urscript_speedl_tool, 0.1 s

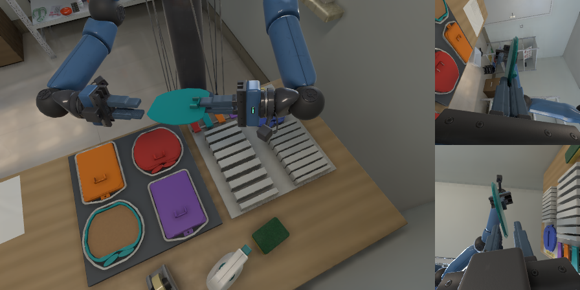R -203 455 358, 99 -6 -13, 2 97 -26, 24. L -28 425 345, -99 11 7, -8 -94 32, 5. Base. Camera 741, 0 87 49, 100 0 0

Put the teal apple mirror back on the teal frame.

speedl(in_tool([0.010, -0.022, 0.015, 0.15, -0.10, -0.13]), a=5) # right
rq_move(191) # right
speedl(in_tool([0.000, 0.000, 0.000, 0.00, 0.00, 0.00]), a=5) # left
rq_move(255) # left
set_base([0.000, 0.000, 0.00])
